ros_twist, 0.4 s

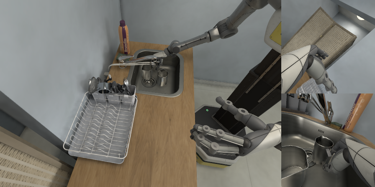R 274 -626 49, 34 12 -93, 72 -67 17, 10, tips 15 32 134, 16 69 135, 7 47 80, -11 43 71. L 652 0 654, 22 -97 -8, -97 -21 -9, 104, tips 9 10 133, 25 -112 135, 7 -113 135, -11 -113 131. Camera 890 48 994, -33 -46 -82, -81 58 0

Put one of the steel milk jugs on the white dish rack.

right_twist: {linear: {x: 0.000, y: 0.000, z: 0.000}, angular: {x: 0.00, y: 0.00, z: 0.00}}
right_gripper: {position: 0.001}
right_thumb: {thumb_x: 0.001, thumb_y: 0.015, thumb_z: -0.001}
right_index: {index_x: -0.001, index_y: -0.014, index_z: 0.000}
right_middle: {middle_x: 0.000, middle_y: 0.000, middle_z: 0.000}
right_ring: {ring_x: 0.000, ring_y: 0.000, ring_z: 0.000}
left_twist: {linear: {x: 0.000, y: -0.001, z: 0.000}, angular: {x: 0.00, y: 0.00, z: 0.00}}
left_gripper: {position: 0.104}
left_thumb: {thumb_x: 0.000, thumb_y: 0.000, thumb_z: 0.000}
left_index: {index_x: 0.000, index_y: 0.000, index_z: 0.000}
left_middle: {middle_x: 0.000, middle_y: 0.000, middle_z: 0.000}
left_ring: {ring_x: 0.000, ring_y: 0.000, ring_z: 0.000}
